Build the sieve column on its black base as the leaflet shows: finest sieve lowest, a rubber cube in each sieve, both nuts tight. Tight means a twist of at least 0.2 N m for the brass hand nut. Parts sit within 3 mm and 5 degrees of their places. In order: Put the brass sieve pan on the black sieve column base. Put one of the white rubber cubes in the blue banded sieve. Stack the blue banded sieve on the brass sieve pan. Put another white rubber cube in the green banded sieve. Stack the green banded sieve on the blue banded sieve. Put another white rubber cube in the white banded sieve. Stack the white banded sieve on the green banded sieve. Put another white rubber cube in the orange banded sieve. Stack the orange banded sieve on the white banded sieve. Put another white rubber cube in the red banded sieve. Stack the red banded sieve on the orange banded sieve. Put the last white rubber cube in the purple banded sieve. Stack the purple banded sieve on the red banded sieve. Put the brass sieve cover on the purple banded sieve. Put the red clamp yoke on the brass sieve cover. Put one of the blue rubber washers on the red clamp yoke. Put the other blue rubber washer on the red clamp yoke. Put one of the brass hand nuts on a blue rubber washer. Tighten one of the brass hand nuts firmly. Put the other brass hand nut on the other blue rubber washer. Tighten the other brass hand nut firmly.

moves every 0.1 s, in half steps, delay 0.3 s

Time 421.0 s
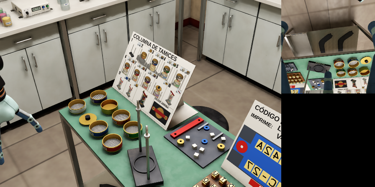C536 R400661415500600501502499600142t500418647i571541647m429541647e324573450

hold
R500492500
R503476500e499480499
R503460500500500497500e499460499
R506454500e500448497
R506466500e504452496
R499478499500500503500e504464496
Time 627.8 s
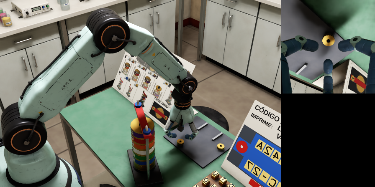C536 R531721473500600499422500563038t500473633i524514633m477513633e474596450

R500518497
R500536497500502500500
R500538497
R501528499
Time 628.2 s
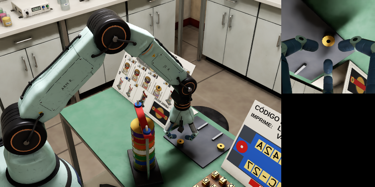C536 R531722473500600500422500563038t500473633i524514633m477513633e475596450

R499524499
R500520500
R500512500
hold
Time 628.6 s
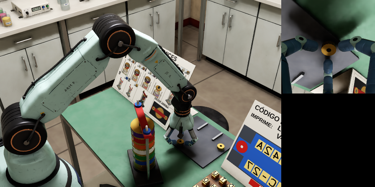C536 R531729472500600500423500563038t500473633i524514633m477513633e477600451

hold
Rt500506500i496497500m504498500
hold
Rt500505500i496497500m504498500
Rt500503500i495498500m504498500
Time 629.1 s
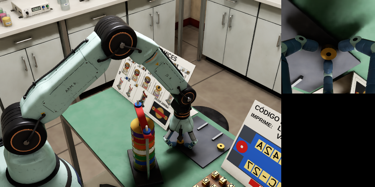C536 R531731472500600500423500563036t500474633i523513633m478513633e478601451

Rt500503500i495498500m504498500
Rt500503500i495498500m504497500
Rt500503500i500499500m500499500
Rt500501499i497498498m503498498
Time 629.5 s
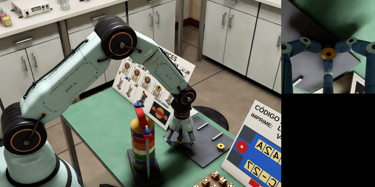C536 R531731472500600500423500563025t500480633i518510633m482511633e478601451

Rt500503497i493496495m507496495
Rt500505495i490494493m510495493
Rt500505496i491495494m509495494
Rm508496495
hold
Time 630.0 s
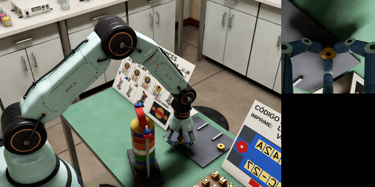C536 R531731472500600500423500563021t500481632i516509632m483509632e478601451

R500490500
R499478501
R497460500500498500500
R496442499500496500500
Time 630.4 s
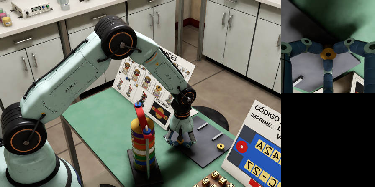C536 R531731472500600500423500563021t500482631i516509632m484509632e478601451

R481420497500484500500
R469406496499472501500
R460400494499466501500
R457400494499464501500
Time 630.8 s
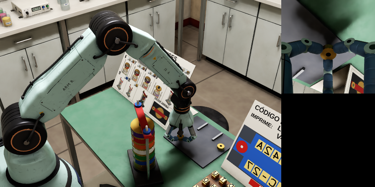C536 R530721472500600500421500561021t500482631i516509632m484509632e472593449

R456400492499462501500
R456402490499462501500
R453404487499464501500
R450404487499464501500
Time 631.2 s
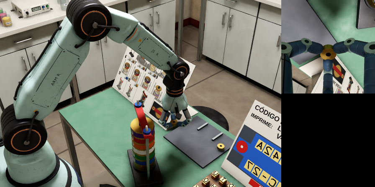C536 R523701471500600500409500542021t500482631i516509632m484509632e461582445

R448406486500462503500
R442410483500464503500
R437420481499466501500
R431432481499466501500
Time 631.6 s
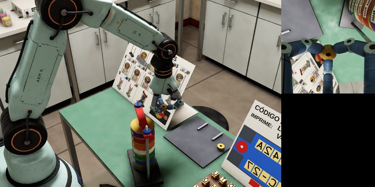C536 R512677468501600500401501512021t500482631i516509632m484509632e440569436

R435452482499472501500
R445468486499478501500
R468484493500486503500
R489496498
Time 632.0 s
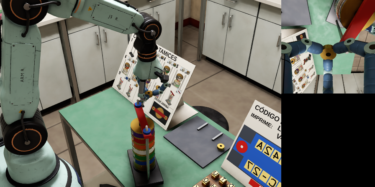C536 R498661464501600500401501487021t500482631i516509632m484509632e423563429

hold
hold
R500516500
R500530500
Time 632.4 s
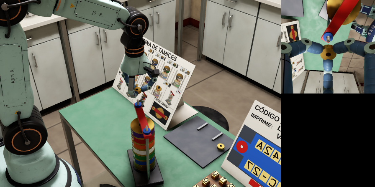C536 R492658463500600500402500478021t500482631i516509632m484509632e418563427

R500532500t500504498i490497494m509496495
R500526500
R499520501
R499514501
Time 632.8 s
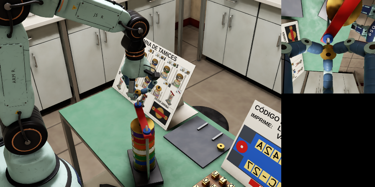C536 R492663463500600500402500479021t500482631i516509632m484509632e421563428

R500508500
hold
hold
hold
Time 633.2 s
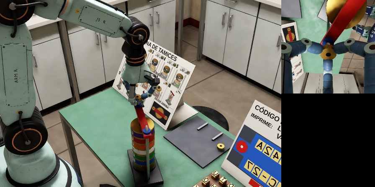C536 R492667463499600500402500479021t500482631i516509632m484509632e422563429

R500510500
R500518500499508499500
R499514501500546500500
R499506501500588500500
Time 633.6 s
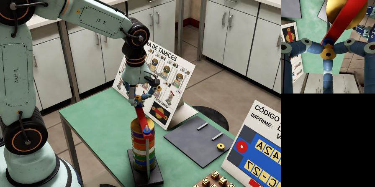C536 R492668463500600500402500479021t500482631i516509632m484509632e422563429

R499504501500608500500
R500504503501612499500
R500504503501612499500
R500504503500612500500
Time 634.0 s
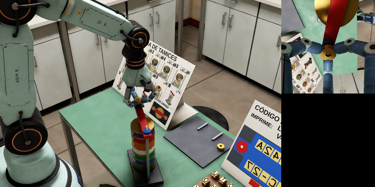C536 R492669462500600500405500532021t500481631i516509632m484509631e423563429

R500504503501612501500
R500504503503612500500
R501504501500612500500
R501504501500614500500
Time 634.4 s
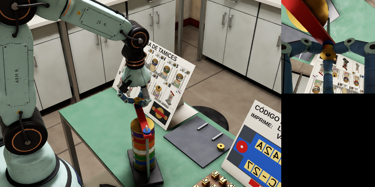C536 R492669463500600500451500587021t500481631i516509631m484509631e423563429

R501504501500610500500
R501504501500612500500
R501504501500612500500
R501504501501612499500
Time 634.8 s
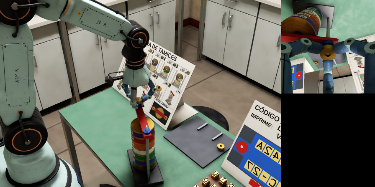C536 R492669463500600500541500591021t500481631i516509631m484509631e423563429

R501504501501612499500
R501502501503612500500
R501502501501612501500
R500502500500612500500
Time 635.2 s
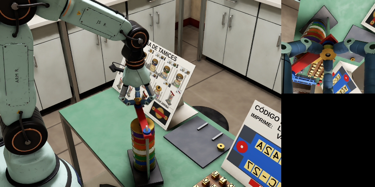C536 R492669463501600500595500531021t500481631i516508631m484509631e423563429

R500502500500612500500
R500502500501612499500
R500502500501610499500
R500502500501610499500
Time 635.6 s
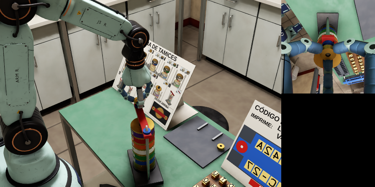C536 R492669463500600500587500450021t500481631i516509631m484509631e423563429

R500502500501610501500
R500502500501612501500
R500502500500612500500
R499502501501610499500
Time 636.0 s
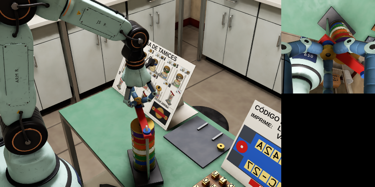C536 R492669463500600500521500402021t500481631i516509632m484509631e423563429

R499502501501610499500
R500502500500604500500
R499502501500564500500
R499502501500522500500
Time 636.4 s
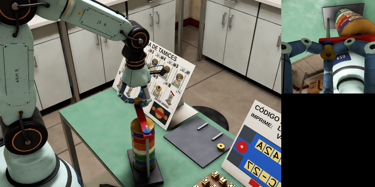C536 R492669463500600500442500419021t500481631i516509632m484509631e423563429

hold
Rt500504499m508495495
Rt500503499i492498496m506496496
Rt500501500i497499499m502499499
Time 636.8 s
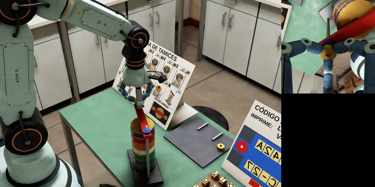C536 R492669463500600500421500439021t500481631i516509632m484509631e423563429

R501500501500492500500t500499500i501500500m499501500
R501500501500456500500t500497500i503502500m497502500
R500502500500418500500t500496500i503502500m497502500
R500502500500400500500
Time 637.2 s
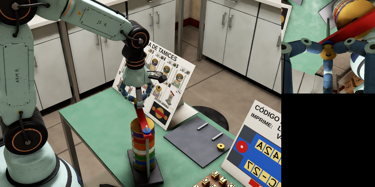C536 R492669463500600500422500437023t500481632i517509632m483510632e423563429

R500500500499398499500
R500500500497396500500t500499500i501501500m499501500
R500500500499396501500
R500500500500396500500m499500501
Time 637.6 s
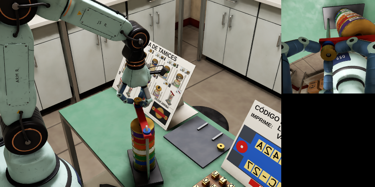C536 R492669463500600500479500402030t500477632i520511632m481512632e423563429

R500500500500396500500t500499501i501501501m499500501
R499500499499396501500
R500500500499396501500
R500500500500396500500
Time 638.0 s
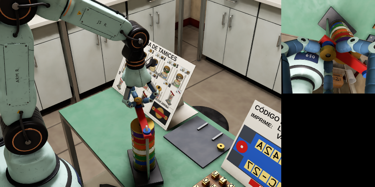C536 R492669463501600500554500416032t500476632i520512632m479512632e423563429

R500500500500396500500
R500500500499398501500
R500500500499398501500
R500500500500396500500
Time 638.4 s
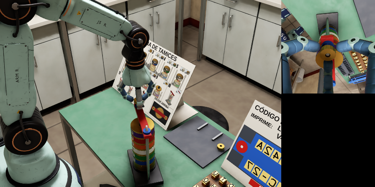C536 R492669463500600500598500479033t500476633i521512633m479512633e423563429

R500500500500396500500
R500500500497398500500
R500500500497394500500
R500500500500396500500
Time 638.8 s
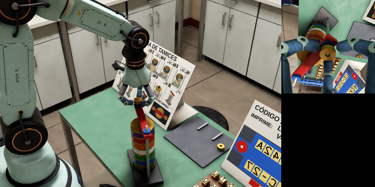C536 R492669463500600501590500545033t500476633i521512633m479512633e423563429

R500500500500398500500
R500500500499398501500
R500500500499396501500
R500500500500396500500
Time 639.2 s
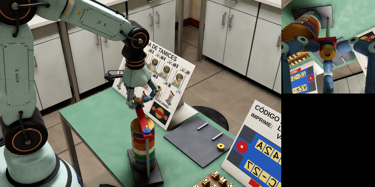C536 R492669463500600500523500597033t500476633i521512633m479512633e423563429

R500500500500396500500
R500500500499396499500
R500500500499398499500t500506500i495497500m504497500
R500500500499398501500
